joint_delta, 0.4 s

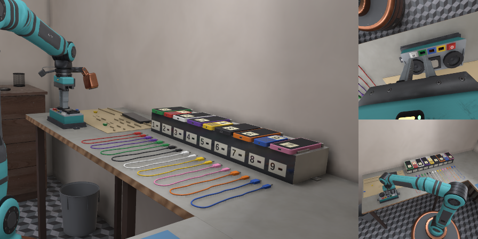R joints -67 -4 112 0 73 46, 269 496 89, -1 0 -100, -36 93 0, 26. Camera 289 -1100 360, 29 94 -20, 96 -29 5

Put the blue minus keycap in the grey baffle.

R476608375493518571502
